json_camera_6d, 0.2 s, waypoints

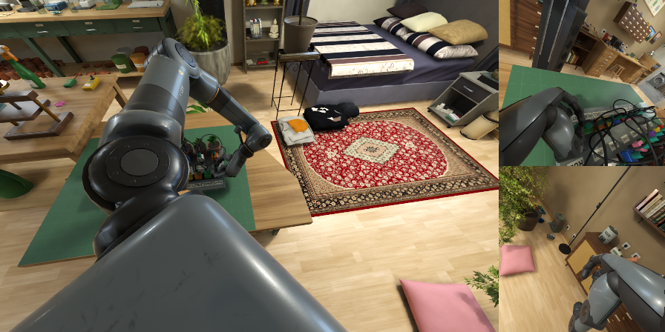R 480 235 235, -1 59 81, 58 66 -47, 28, tips 17 16 108, 27 77 109, 6 44 75, -13 40 67. L -141 8 665, -87 11 48, 5 -95 31, 0, tips 14 -35 106, 25 -54 108, 6 -45 63, -14 -43 56. Base. Head 43 54. Camera 625, 0 -58 -81
{"right": {"position": [0.480, 0.235, 0.235], "rotation": [0.816, -0.465, 0.344, 0.579, 0.663, -0.475], "gripper": 0.028, "thumb": [0.017, 0.016, 0.108], "index": [0.027, 0.077, 0.109], "middle": [0.006, 0.044, 0.075], "ring": [-0.013, 0.040, 0.067]}, "left": {"position": [-0.141, 0.008, 0.665], "rotation": [-0.487, -0.293, -0.823, 0.051, -0.950, 0.308], "gripper": 0.000, "thumb": [0.014, -0.035, 0.106], "index": [0.025, -0.054, 0.108], "middle": [0.006, -0.045, 0.063], "ring": [-0.014, -0.043, 0.056]}, "base": [0.000, 0.000, 0.000], "head": [0.752, 0.951]}

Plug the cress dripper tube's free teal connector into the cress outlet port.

{"right": {"position": [0.480, 0.235, 0.235], "rotation": [0.816, -0.465, 0.344, 0.579, 0.663, -0.475], "gripper": 0.028, "thumb": [0.017, 0.016, 0.108], "index": [0.026, 0.077, 0.108], "middle": [0.006, 0.044, 0.075], "ring": [-0.013, 0.040, 0.067]}, "left": {"position": [-0.141, 0.010, 0.669], "rotation": [-0.487, -0.293, -0.823, 0.051, -0.950, 0.308], "gripper": 0.000, "thumb": [0.020, -0.050, 0.099], "index": [0.024, -0.040, 0.099], "middle": [0.006, -0.045, 0.063], "ring": [-0.013, -0.042, 0.057]}, "base": [0.000, 0.000, 0.000], "head": [0.751, 0.951]}
